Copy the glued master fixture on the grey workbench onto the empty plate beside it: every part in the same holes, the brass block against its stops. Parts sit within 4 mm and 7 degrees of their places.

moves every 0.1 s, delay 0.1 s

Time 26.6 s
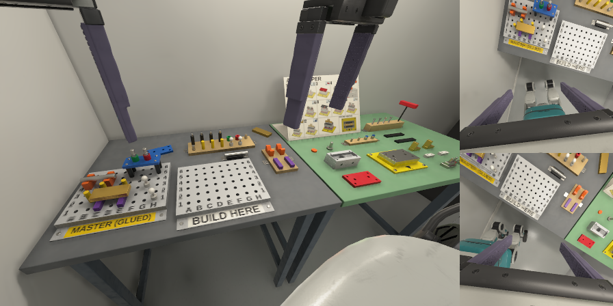C535 R536529318500600500581500559128e598484281 L452527286500600500581500559128e421478220 E464535

hold
B500500497
B501500491
B502500481
B503500471
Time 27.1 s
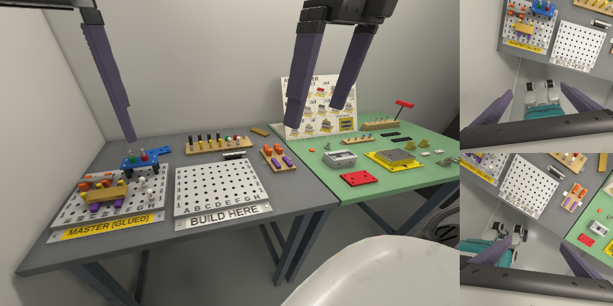C535 R536529318500600500581500559128e597484282 L452527286500600500581500559128e421478219 E464535

R501500500 B504500462
L501500500 B505500454
B506500447
L501500501 B506499440
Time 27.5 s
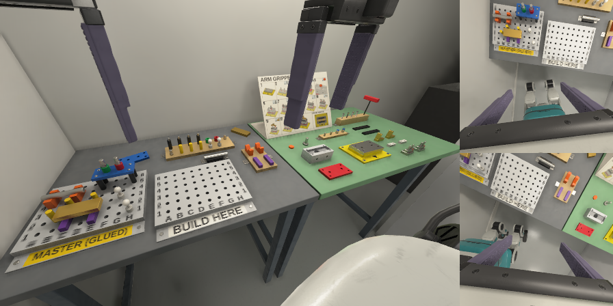C535 R536529318500600500581500559128e597484283 L452527286500600500581500559128e421478218 E464535

R501500500 B507499434
B508500429
B508500426
B508499423
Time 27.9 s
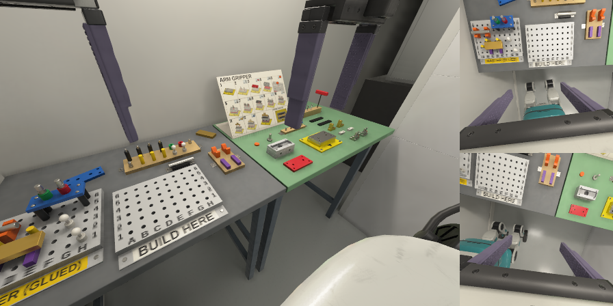C535 R537529318500600500581500559128e596484284 L452527286500600500581500559128e422478217 E464535

B508499421
B508499420
B508500421
B508500423
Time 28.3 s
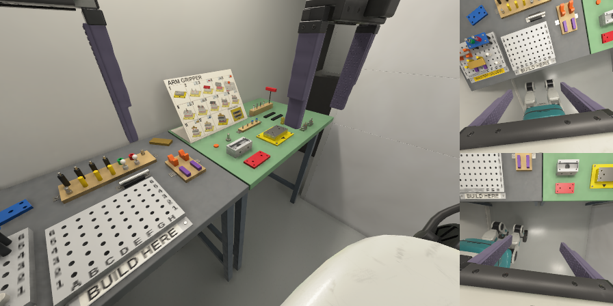C535 R537529318500600500581500559128e596484284 L452527286500600500581500559128e422478217 E464535

B508499426
B508499431
B507500436
B506500441
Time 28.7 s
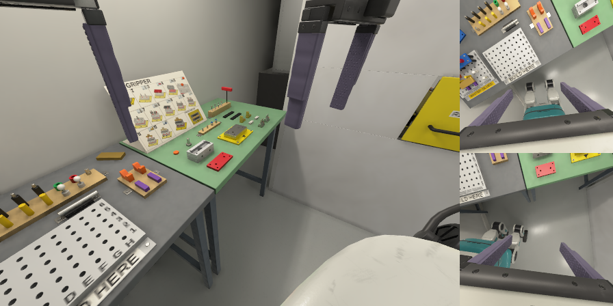C535 R537529318500600500581501559128e597484283 L452527286500600500581500559128e422478217 E464535

B505500448
R500500500 B504500456
B504500465
R499500500 L499500499 B503500474
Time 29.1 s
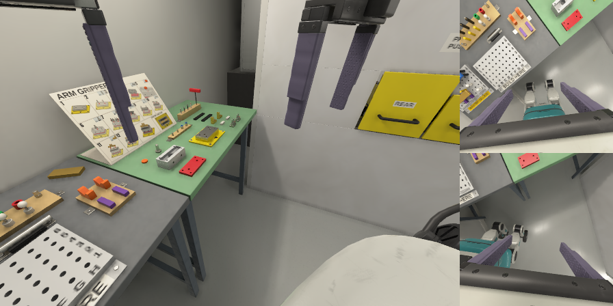C535 R536529318500600500581501559128e597484282 L452527286500600500581500559128e422478218 E464535

B502500483
R499500500
B502500503
B505500514
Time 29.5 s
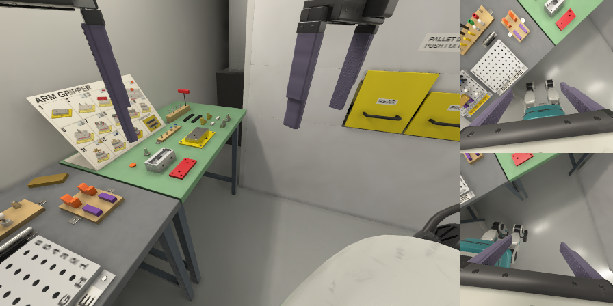C535 R536529318500600500581500559128e598484281 L452527286500600500581500559128e421478220 E464535

B510500526
R499500501 L498500500 B515500538
B519501548
R498500500 B522501556
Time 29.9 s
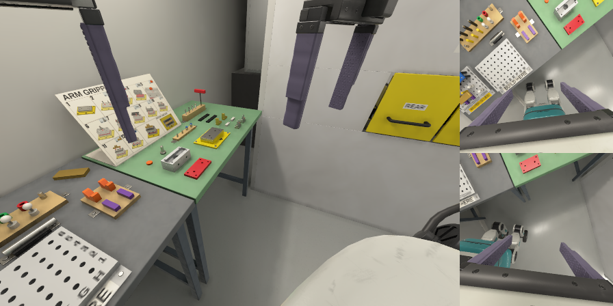C535 R536529318500600500581500559128e599484279 L452527286500600500581500559128e422478220 E464535

B525501564
B528502570
B529502573
R499500501 B529502575
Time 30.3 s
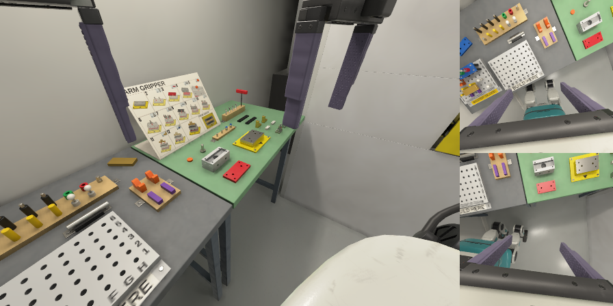C535 R536529318500600500581500559128e600484278 L452527286500600500581500559128e422478221 E464535

R500500500 L500500499 B529502576
B529502575
B528502571
B526502565
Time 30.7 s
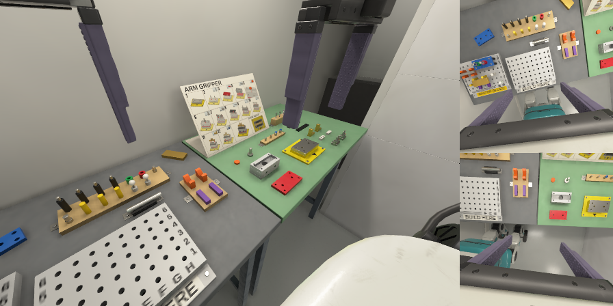C535 R536529318500600500581500559128e600484278 L452527286500600500581500559128e422478220 E464535

B523501558
B519501550
B515501541
B511500530
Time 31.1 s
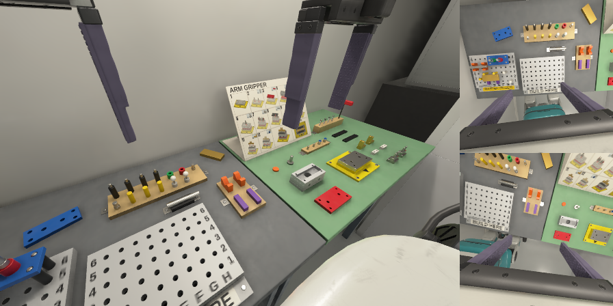C535 R536529318500600499581500559128e599484279 L452527286500600500581500559128e422478220 E464535

R501500499 L501500500 B507500518
R503500500
hold
hold
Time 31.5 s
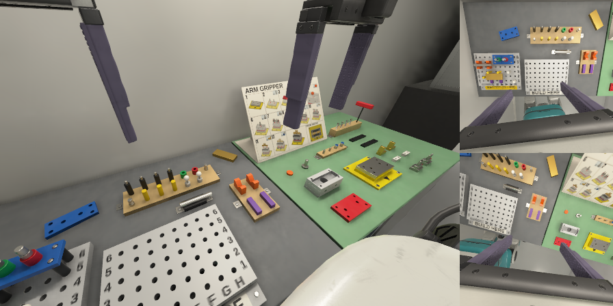C535 R536529318500600500581500559128e598484282 L452527286500600500581500559128e421478219 E464535

hold
R499500500
hold
hold
hold
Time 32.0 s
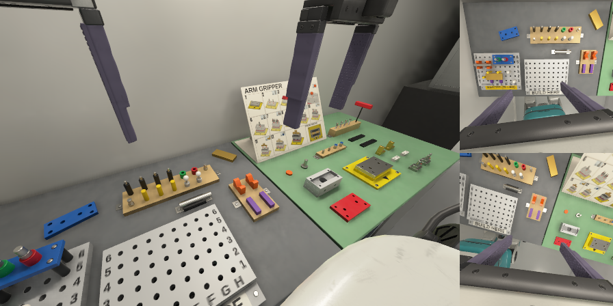C535 R536529318500600500581500559128e598484282 L452527286500600500581500559128e421478220 E464535

E510507
E535524
E564544
E583557
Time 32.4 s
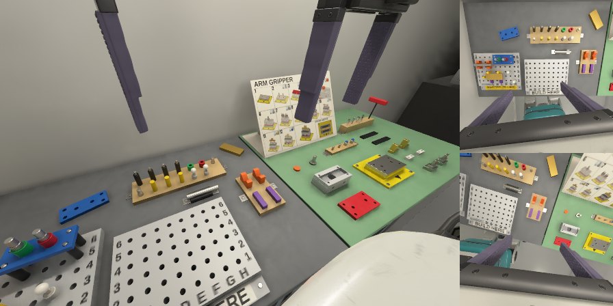C538 R543528315500600500585500553128e602483274 L457526290500600500585500552128e421476226 E468538

E581556
E558539
hold
hold
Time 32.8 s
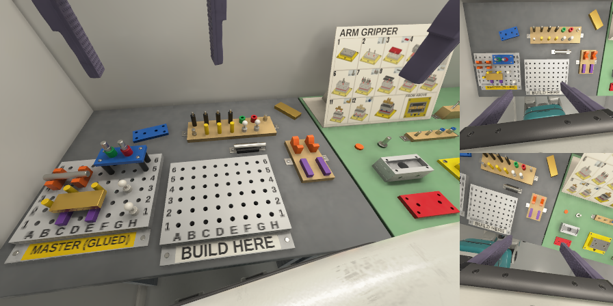C551 R569523300500600500597500523128e611478242 L479521302500600500597500523128e425472253 E487550

hold
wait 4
R501501500
R506503500500502501500
R512506501500505502500
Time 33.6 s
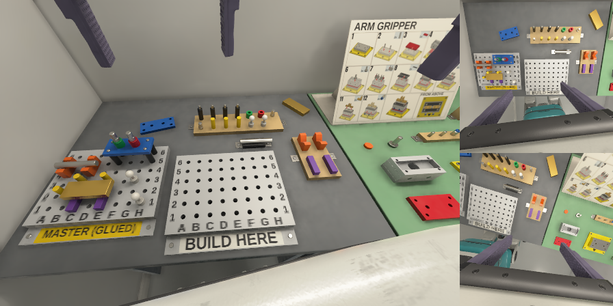C552 R571523298500600500598500521128e612478239 L481521303500600500598500521128e425471255 E488551

R518510501500507503500
R523515501500509504500
R526521501500511504500
R526527501499512505500
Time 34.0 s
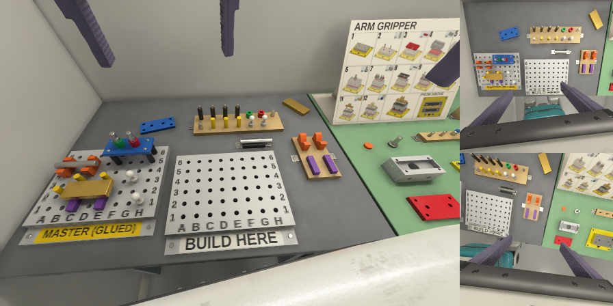C552 R578527298495600500599505511128e618484237 L481521303500600500598500521128e425471255 E488551

R523533502497511505500e525539502
R518540504496510505500e524544508
R511544506496509505500e521547511
R503546507496506504500e517549516
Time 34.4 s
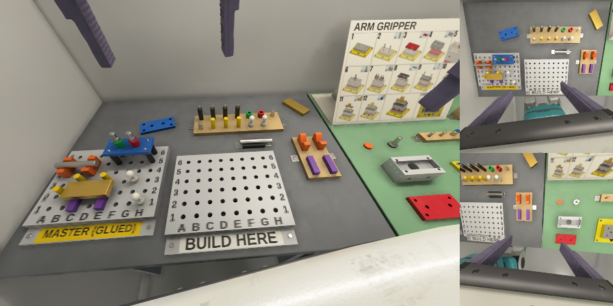C552 R588542299486599498599514493128e629502238 L481521303500600500598500521128e425471255 E488551

R494547508495503503500e511547524
R484546510495501501500e506544530
R476542512497499499500e502543536
R471537513499497498500
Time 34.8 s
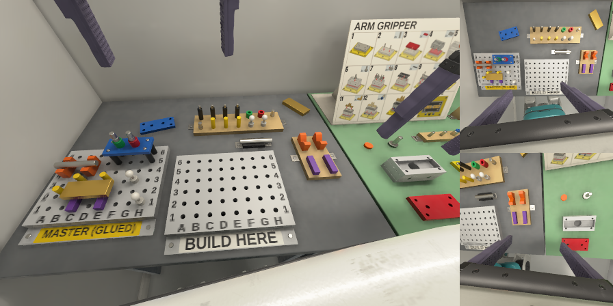C552 R586562303481598492597518486128e634522247 L481521303500600500598500521128e425471255 E488551

R467531513500495496500e490531541 Le500500500
R465525512501494495500e487526542
R466518513503493495500e484516539
R469515511504493494500e483509535
